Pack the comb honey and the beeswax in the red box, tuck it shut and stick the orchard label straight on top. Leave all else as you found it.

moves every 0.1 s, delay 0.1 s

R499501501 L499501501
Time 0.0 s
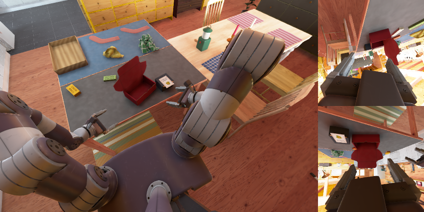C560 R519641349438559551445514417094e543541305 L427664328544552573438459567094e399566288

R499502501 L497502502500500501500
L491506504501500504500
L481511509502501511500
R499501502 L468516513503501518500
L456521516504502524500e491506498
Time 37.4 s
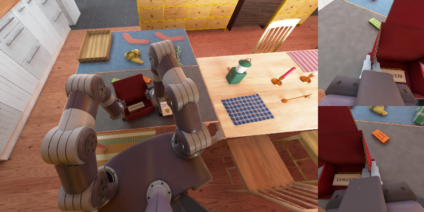C560 R478678386464565567588500548007e500572345 L429679364472565571593500537007e442574309

R493505497508515505500 L506503502509485504500
R495506496511512506500 L505504500512488505500
R498508496514507507500 L505506497515493506500
R499509496516502508500 L503507495517498507500e524535507
R500510495517500509500 L502509495517501508500
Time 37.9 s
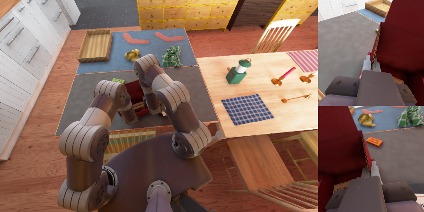C560 R478681383474546585596504528007e486584342 L432681363452546574583496556007e456585312

R501511496517498508500 L502510495517502509500
R501511497516495505500 L500509495515505509500
R502511498515493503500 L499508495512508510500
R502509499512493502500 L498507496509507508500
R501507500508495501500e525521500 L498506497506505506500
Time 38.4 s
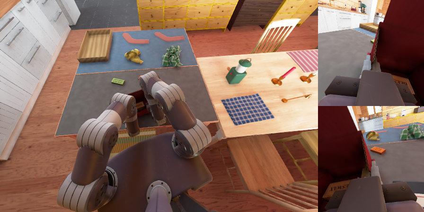C560 R480685380463516591593504537007e487609345 L433685360454515587588496547007e460607314

R499505501504497501500
R498503501501499500500
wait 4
L499500501
hold
hold
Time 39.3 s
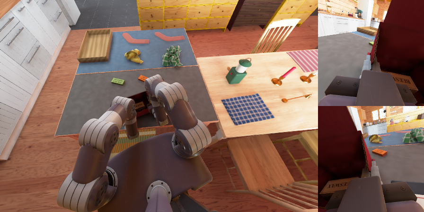C560 R480685380459511591591502541007e493615345 L433686359456510589590498544006e459613314

L498500500500500500520
hold
L499501501
hold
L500501499
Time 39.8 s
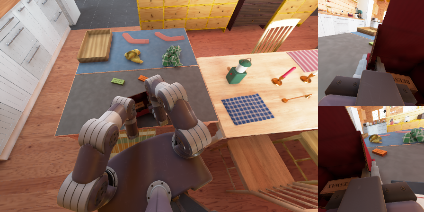C560 R480686380459510591591502541007e493615345 L433686359456510589590498544026e459613314

L504501489499503500500
L509500478499507500500
L510498469499511500500
L507496466497514500500
L494493475494515501500
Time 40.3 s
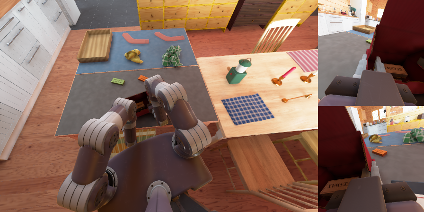C560 R480686380459510591591502541007e493615345 L437685348467512594594499533026e460613312

Re504501503 L483491485492516502500e442482500
L482489492492516502500
L486487496492517502500
L493485500491517502500
L497483503491517503500
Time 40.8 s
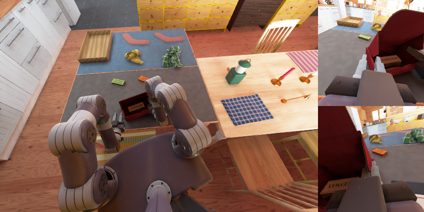C560 R480687380459510591591502541007e493617345 L431680341495526597600506504026e430605311

Re504500503 L499484505491517503500e471455479
L499484505491517502500
L498484504491518502500
L497485505491518502500
L496487506491517503500
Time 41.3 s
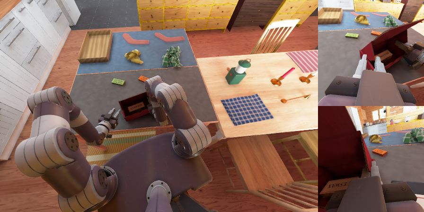C560 R480687380459510591591502541007e493617346 L431671343523542588595510471026e412582302

L495488506491517503500
L494489507491517502500
L492489508491517502500
L491491509491517503500
L490492509491517503500
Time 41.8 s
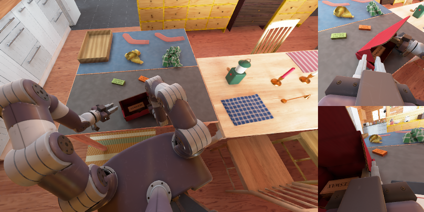C560 R480687380459510591591502541007e493617346 L428663346545557569581507441026e408566295

L489492509491517503500
L489492509491516503500
L492494507493513502500
L494497505495509501500
L496499503497504500500
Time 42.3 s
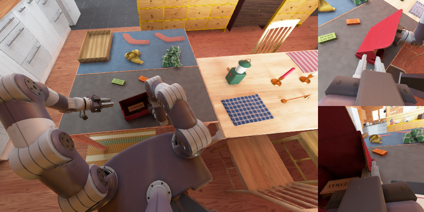C560 R480687380459510591591502541007e493617345 L424659351557568546561501421026e407561295

L497500501499501500500
hold
hold
L499502501
hold
L499498504500502501540
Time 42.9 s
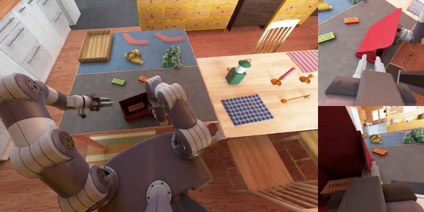C560 R480687380459510591591502541007e493617345 L423659351558569543560500420026e407562296

L500493508500506502500
L503487514500510503500
L506482519500514505500
L516484522500513505500
L530491523500508503500
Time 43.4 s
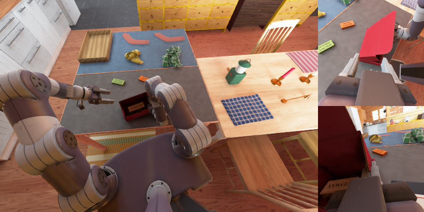C560 R480688380459510591591502541007e493617345 L426652358559573533545504411066e411560297

L540498522501503501500
L543501520501501500500
L538503515
L528505508
L519507501
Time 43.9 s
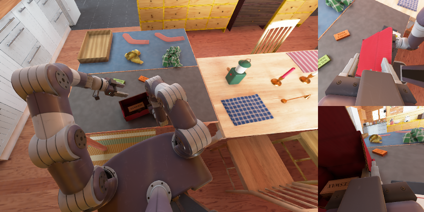C560 R480687380459511591591502541007e493617345 L448651367560574530540505408066e423560303

L513508495
L509510493
L506512492
L504514492
L503516492
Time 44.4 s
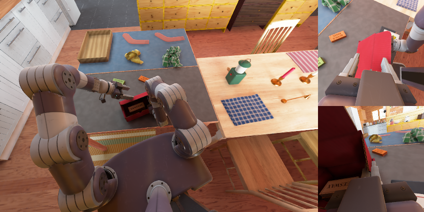C560 R480688380459510591591502541007e493617345 L454655364560574531540505409066e427561303

L502517494
L501518496
L499518498
L499519500
L498519503
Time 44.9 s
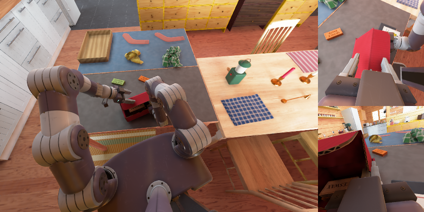C560 R480688380459510591591502541007e493617345 L455663362560574531540505409066e427564306

L497517505501500501500
L496515506502500502500
L495513506503499502500
L496510505
L497507503
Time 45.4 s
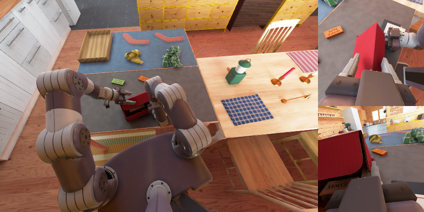C560 R480688380459510591591502541007e493617345 L454669364559574532540508409066e426570309

hold
hold
hold
L499503498502499501471
L500502496503497501500
hold
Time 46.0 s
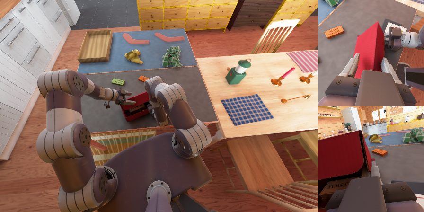C560 R480688380459510591591502541007e493617345 L454670364558574534541509409060e426570309

L499501499501499501500
hold
hold
L499501500
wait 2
R499501501500500500522
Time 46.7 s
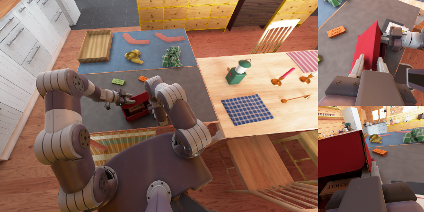C560 R480688380459511591591502541007e493617345 L454670363556574537543512411040e427569308

hold
hold
hold
R501500494498500499500
R506500483495499497500
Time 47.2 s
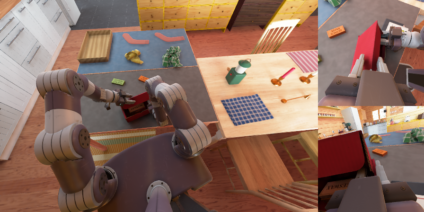C560 R480688380459511591591502541029e493617345 L454670363556574537543512411039e427569308

R512498473492497496500
R519494467491494495500
R522489470491491497500
R523484480494487502500
R520484486495488508500e594478496 Le504498499
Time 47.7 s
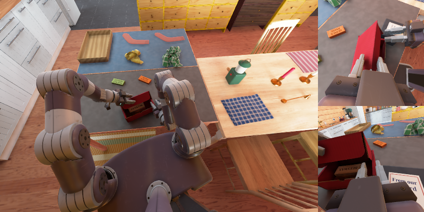C560 R490684365451527583586504550029e504610348 L455670363557574537543512410039e427569308

R514491486493494512500
R508497483491499513500 L499503499502500500500
R505501484489501514500 L500506497505500502500
R506502486489502515500 L501509495508500504500
R507502486489502514500 L502511494509500505500
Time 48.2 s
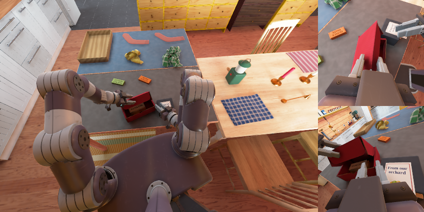C560 R498681356440526576579531552029e535606347 L455671362555573541542518411039e427569308

R506502485489502514500 L502512493510500505500
R506502485489502514500 L501512494510500505500
R506502486489503514500 L501513494510499506500
R506502486489503514500 L501513494510499506500
R506501487489502514500 L500513495509500505500
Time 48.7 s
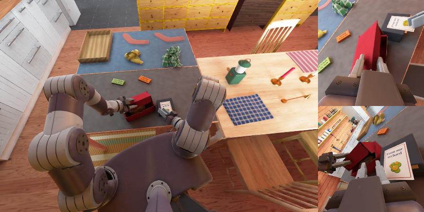C560 R503682347437524574569561539029e554611341 L457676359548568555540539417039e430572306

R506502487489502514500 L500513495509500505500
R507503488489502514500 L500513495510500505500
R508503490489502514500 L500514496510500505500
R509504491489502513500 L500513496508500505500
R509505493489502513500 L499511497507500504500
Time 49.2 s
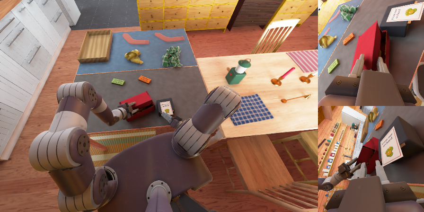C560 R508683340434522572550584521029e574616327 L458683356542560568535558427039e432580306

R510506495489502514500 L499508498505499503500
R511506496489502514500 L498505499
R512507497489502514500 L498502500500500500500
R512508500489502514500
R513509502489502513500
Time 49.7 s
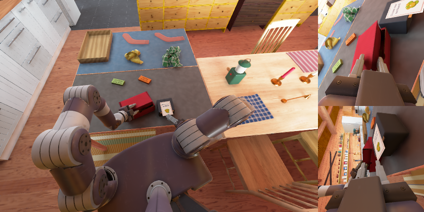C560 R515686336431517571525597501029e587619313 L458685355540557572533564431039e433585307

R513510502489502513500
R511508502491502512500
R508506502493502509500
R505504501495501505500
hold
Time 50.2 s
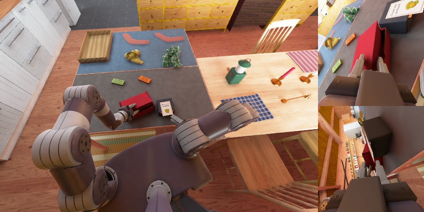C560 R522690336430514570504599484029e592622309 L458685355540557572533564431039e433585307

R499500501500500500500
Re502499498 Le506498505
hold
hold
R498500501
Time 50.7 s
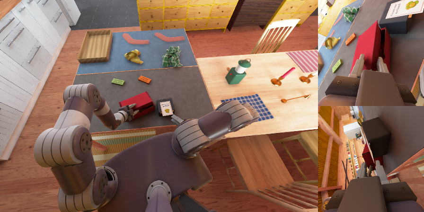C560 R522690337430514570503598483029e592622308 L458685355540557572533564431039e433584308

hold
hold
R498500502
hold
R498500501
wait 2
R496505506504500501493 L499502501500500500523
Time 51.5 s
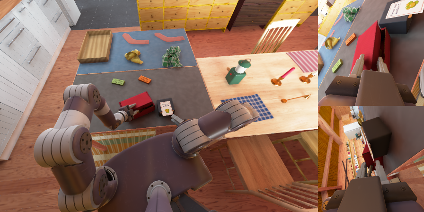C560 R522690337430514570503598483029e592622309 L458685355540557572533564431039e433585308

R492509511507500501500 L499501500499500500500
R489508514508500501493 L502499497495500498500
R487506515507500501500 L505499495492500496500
R486504515504500501494 L507503492488500494500
R486501513502501501500 L507508490485500492500
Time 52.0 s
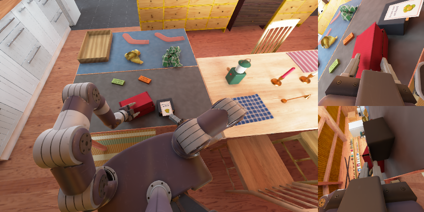C560 R519693342429505571501600494015e585630318 L459685354541561568535558427062e434582308

R491500507502501500497 L504514492484500491500
L502518494484501492500
R498501501 L501516496487501494500
L499512498490500495500
L499510500494500497500
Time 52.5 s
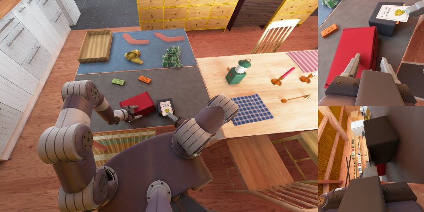C560 R515693345430502571500600497001e580632324 L462691350551571549541531414062e432583311

L499508501
L499505501
hold
hold
R499489499 L498494501499500499493
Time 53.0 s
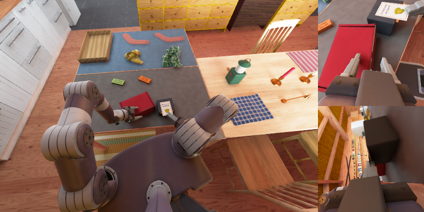C560 R515694346430502571500600497001e580632324 L462694350552572546541526413062e431585312

R498478497 L497484502498500499500
R491472496499499500500 L491481507497500499493
R481471498499497500497 L484484511496500498500
R467480505498495499500 L480490516496500497493
R455492511497494499500 L478495518496500497500
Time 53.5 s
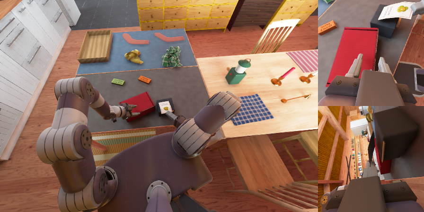C560 R511682344429504570501600496000e579622327 L458686352553573543542522412049e428579311

R450498513496494499500 L478497518495500498493
R449498513496494499500 L478496517495500498500
R450498512497494499500 L479496516495500497493
R450498511497494498500 L479496516496500497500
R450498511497494498500 L478496516496500498493
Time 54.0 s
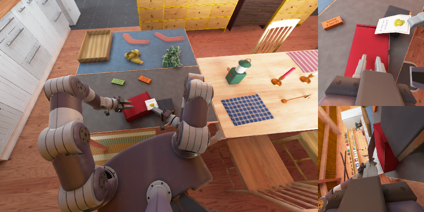C560 R487679350421509560503599489000e536616351 L448684361557574537543512410028e421580311

R452498511497495499500 L479496516495500498500
R461499510498496499500 L481498514496500498493
R472499508498497499500 L485499511497500498500
R485499505 L491499507498500499495
hold
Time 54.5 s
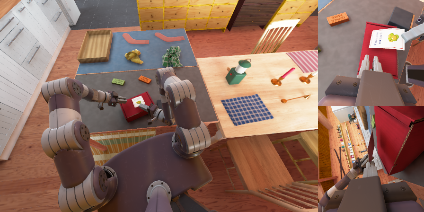C560 R465678356416514552507599484000e505607351 L438681369560574531543503410014e415584313

R498501500 L499501501500499500497
hold
L499501500500500500500
hold
L499501501
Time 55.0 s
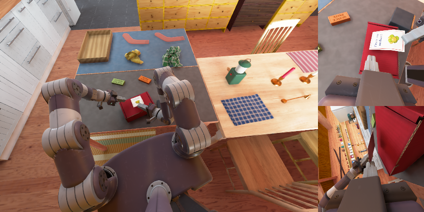C560 R464677356416514552507598484000e503606350 L437681369559574531543503410000e415584313

R499502500
L499501502
hold
hold
L499501500
hold
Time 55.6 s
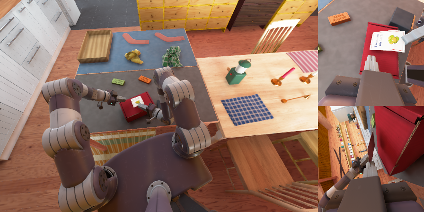C560 R464678356416514552507599484000e503607350 L437681369559574531543503410000e415584313

R498504501498499499500 L502502502
R497508501496498498500 L507503504
R496512501494497497500 L513504507
R496515501492496496500 L520505510
R496516501493496497500 L524506512
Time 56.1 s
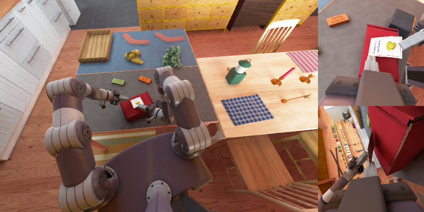C560 R463682356414520548510597478000e504606351 L442682371559574531543503410000e417585314

R497516501496498498500 L525508512
R498514501 L521510511
R498512500499500499500 L515514508
R498509500 L509515505
L503513503
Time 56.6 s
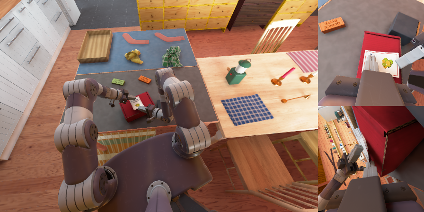C560 R462689356414525544513595472000e505610352 L454688376560574531543503410000e425590318

L500510501
L499509500
L499507501
L499507501
L499507501
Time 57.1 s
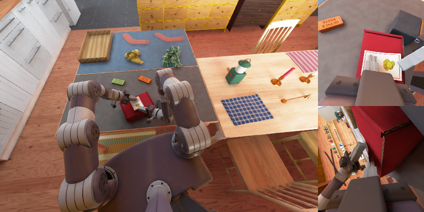C560 R462689357414525544513595473000e505610352 L455690377560574531543503410000e426594319

hold
hold
R499501500500499500513
hold
hold
hold
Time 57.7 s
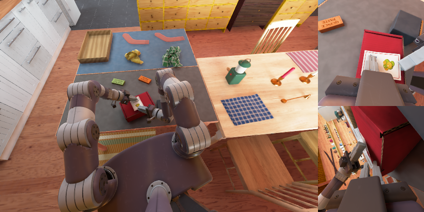C560 R463689357414525544513595473013e505611353 L455690377560574531543503410000e426594319

R503500499
R511498495
R519496494
R524495497500497500500
R528493504500494500500 L499504500
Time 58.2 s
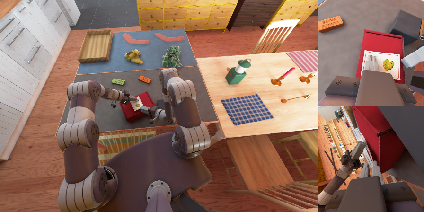C560 R468688354414525544514595473013e512610354 L455690378560574531543503410000e426594320

R531490512499491500500 L500498499
R533488517499489500500 L504495491
R535488518500488500500 L509495478
R536488517501488500500 L510502475
R536489517500488500500 L505510486
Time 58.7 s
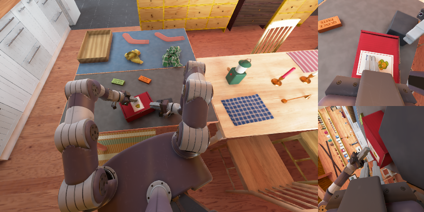C560 R486682359408525529518595475013e541601354 L457689372559574531543503410000e427589317

R535490519500488499500 L501512496
R535489520500488499500
R532490517500489500500 L499503500
R526492514500491500500 L500498499
R516495510499495499500 L504495491
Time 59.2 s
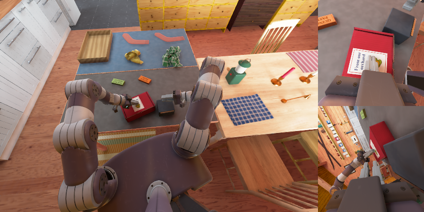C560 R506676368403525508523595480013e556594352 L458691368560574531543503410000e427589317

R506498504 L510495478
R500500501500499500500 L510501476501500500500
L505510486
L501512497
hold
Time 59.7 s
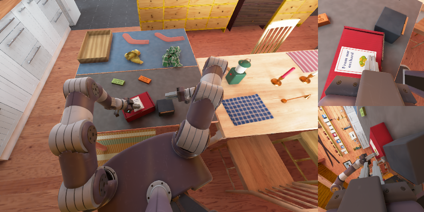C560 R511674370403525503524595481013e558594351 L463691360559574532543504410000e430586316

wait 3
R498500501
hold
R498500502
hold
hold
